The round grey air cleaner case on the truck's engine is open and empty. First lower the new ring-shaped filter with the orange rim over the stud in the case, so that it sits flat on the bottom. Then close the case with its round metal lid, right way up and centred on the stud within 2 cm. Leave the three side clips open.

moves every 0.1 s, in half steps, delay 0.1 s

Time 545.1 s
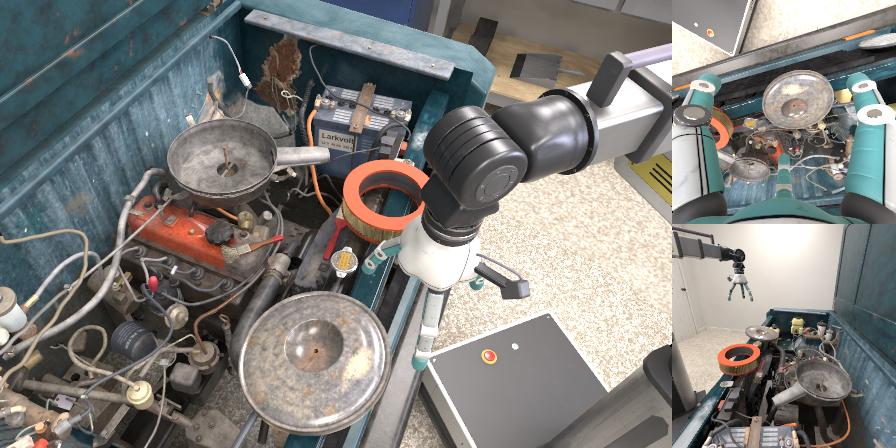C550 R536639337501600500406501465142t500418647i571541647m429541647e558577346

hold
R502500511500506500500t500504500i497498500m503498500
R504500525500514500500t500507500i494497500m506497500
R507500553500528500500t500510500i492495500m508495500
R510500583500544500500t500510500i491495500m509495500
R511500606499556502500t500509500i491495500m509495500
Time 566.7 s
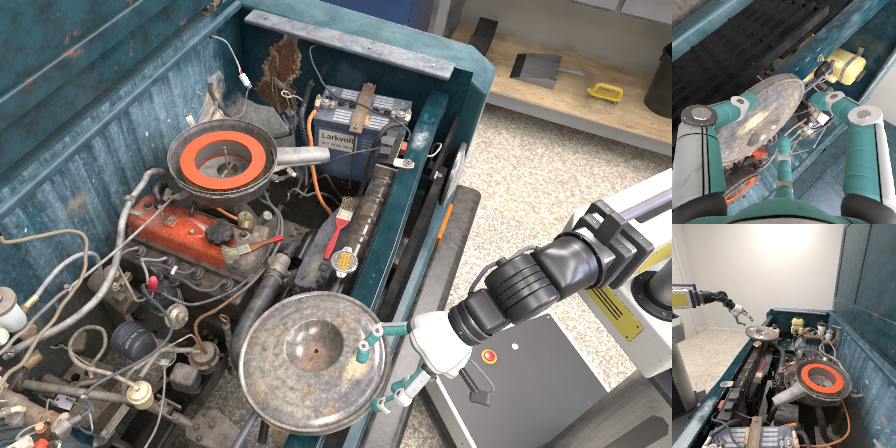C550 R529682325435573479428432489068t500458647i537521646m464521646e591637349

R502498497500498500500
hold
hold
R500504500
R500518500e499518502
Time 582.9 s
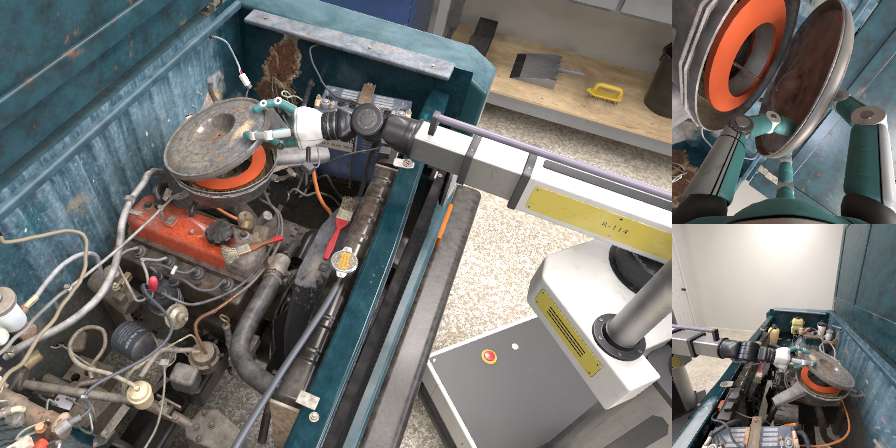C550 R473689471405529515471404504053t500505631i542526648m459527648e554671450

R514528498498500486500
R510522497498500489500
R506514499499498492500
R503508500
R502504501500500497500
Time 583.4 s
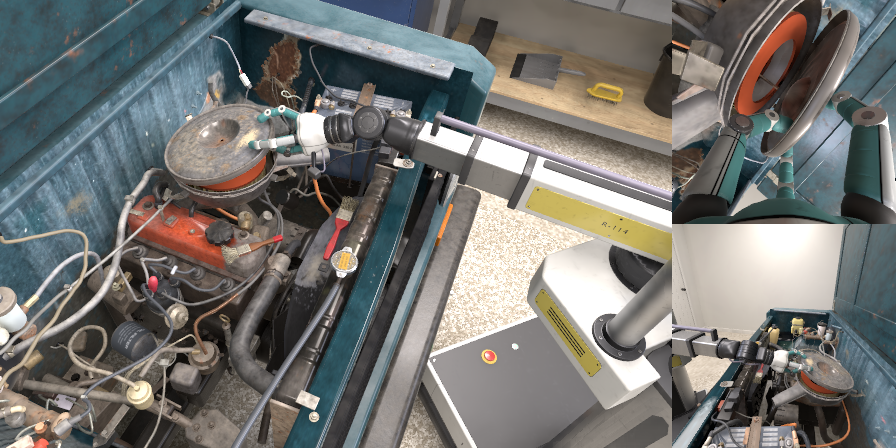C550 R476694470408537514463407505053t500504632i542528647m458529648e554671451

hold
hold
R503508500498500496500
R506516499499500492500
R508522499497500488500
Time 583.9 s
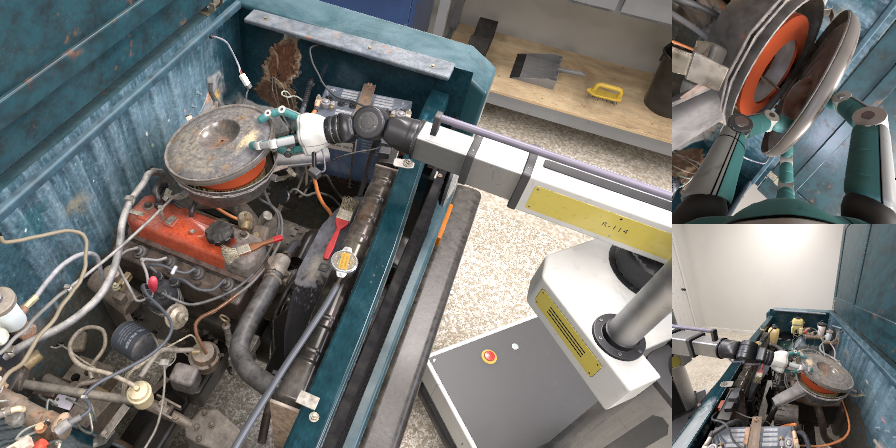C550 R476695470409539514462408506053t500503633i542528647m459529648e554671450

R510528500496500485500
R510530500498500483500
R508528499498500483500
R507524498498500486500
R506520499498500489500
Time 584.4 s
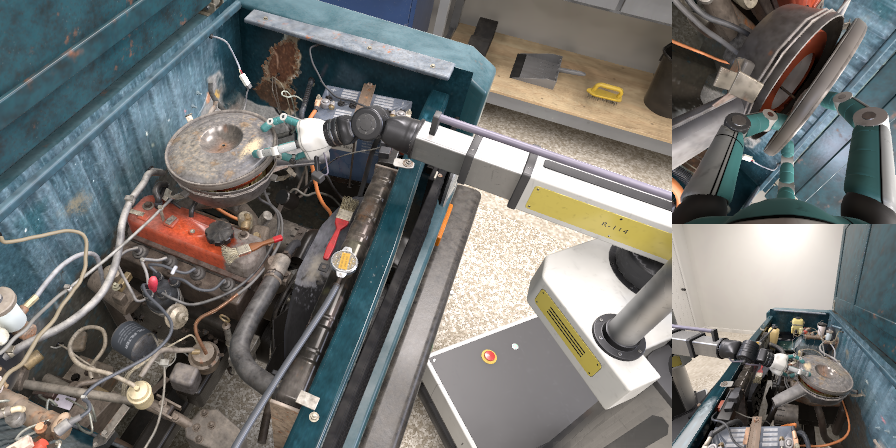C550 R478701470414549513452413508052t500500636i542530647m459530647e553671451

R503514500499500492500
hold
hold
hold
hold
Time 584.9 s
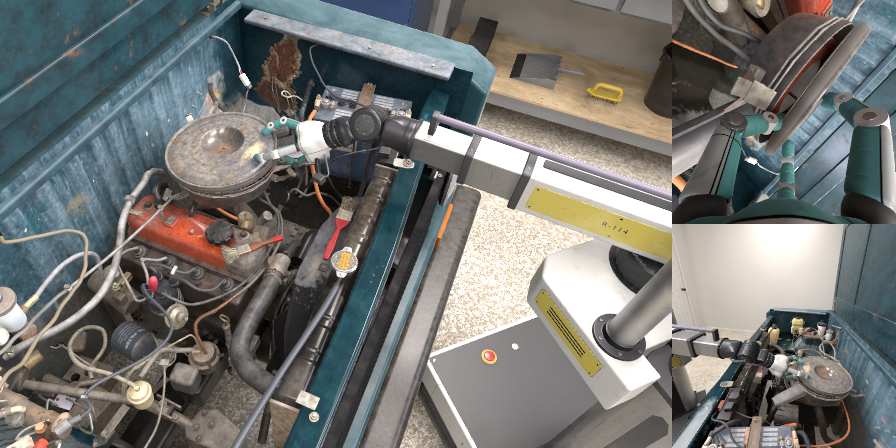C550 R479703470415552513449414508053t500499636i542530647m459531647e553671451

hold
R500506500499500494500
R499506502
R499506502
hold
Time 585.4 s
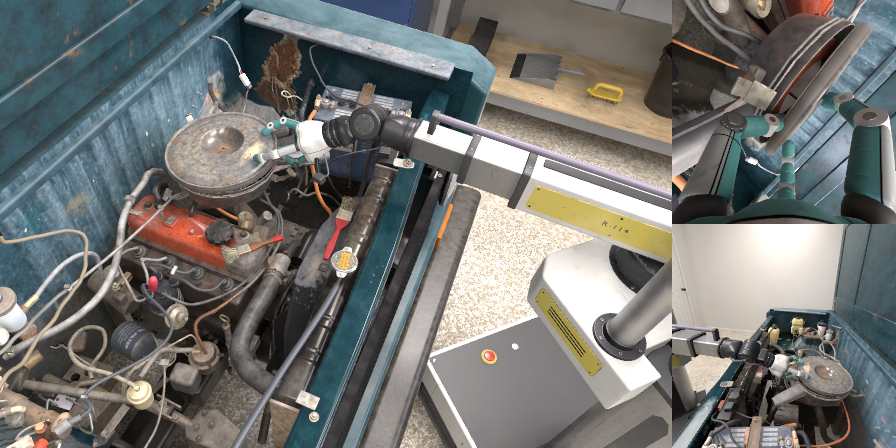C550 R479703470416553513448415508054t500499636i542531647m459532647e552671451

hold
Rt500506499i502501500m498501500
Rt500508501i504502500m496502500
Ri505503500m495503500
Rt500506500i506501500m495501500
Rt500505499i504499500m496499500
Ri501496500m499497500
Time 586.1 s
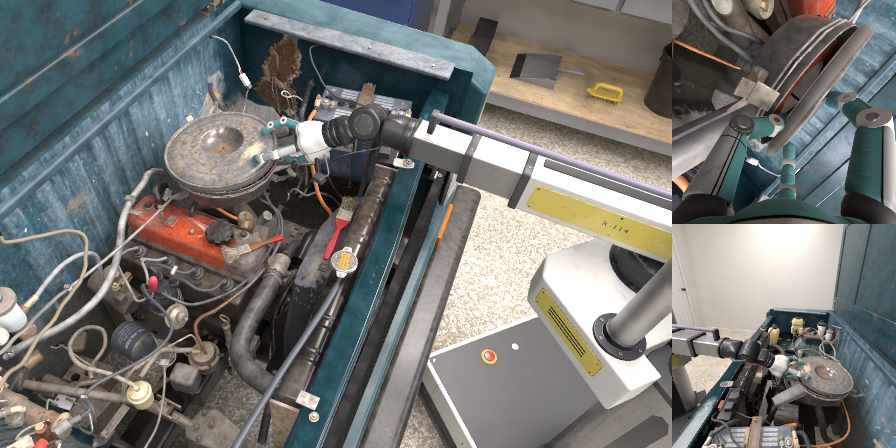C550 R479704470417554513447416509062t500503640i546534647m455535647e552671451

Ri497494500m502495500
hold
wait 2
R506502499
R514502498
R525504496500500497500
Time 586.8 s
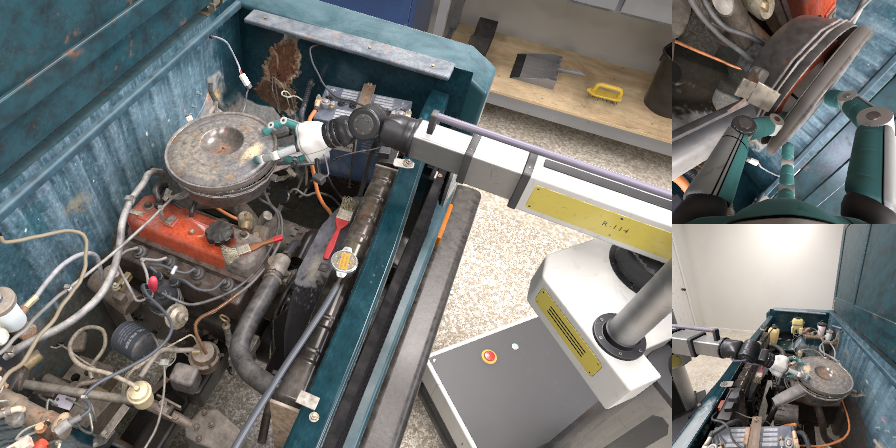C550 R480704470417554513447416509059t500502642i546532647m455533647e553671451

R534506495
R536506495501498496500
R538506493501498496500t500506498i496500501m503501501
R536506495i496502500m504502500
R535506494500500500500i500501500m500499500
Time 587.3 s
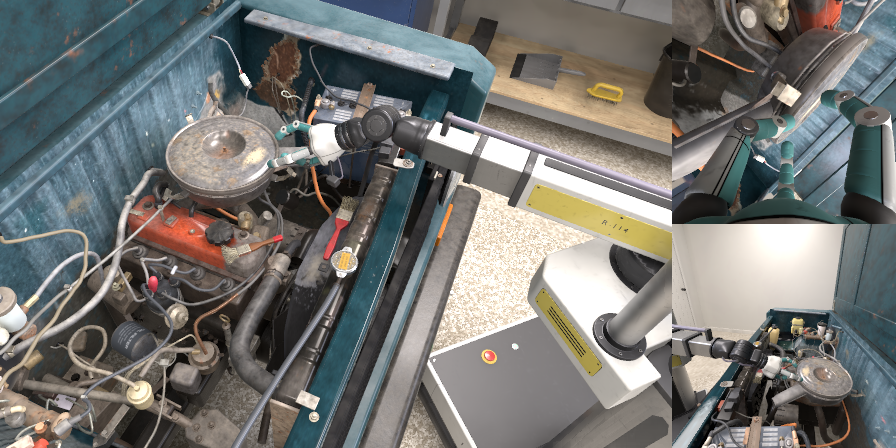C550 R489705469418556512444417508059t500507640i542531647m458532648e561671450

R534504495i503498499m497497499
R532498494500500503500i504496499m496496499
R528488496500500507500i503497499m497497499
R524480498502500511500i502498500m498498500
R516480499502500511500
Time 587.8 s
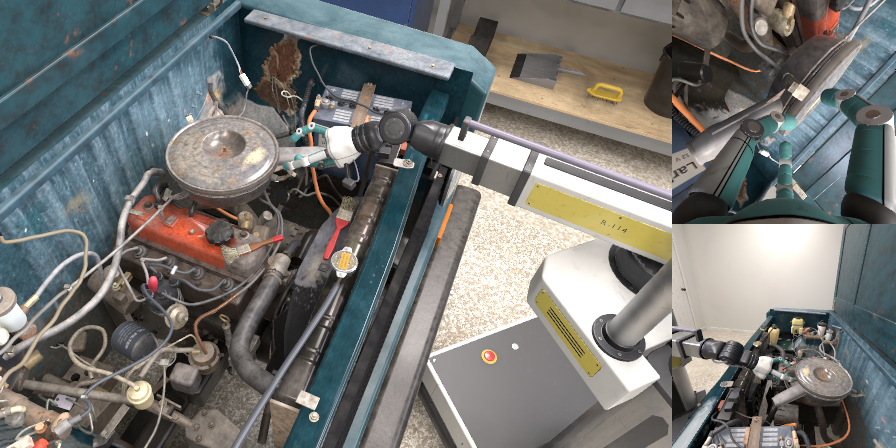C550 R496704467416552513448415508060t500508640i546527646m454528647e569671448

R511484498503500510500
R506490499
R503496500500500503500
hold
hold
R500492500501500506500t500474506i480488500m520488500
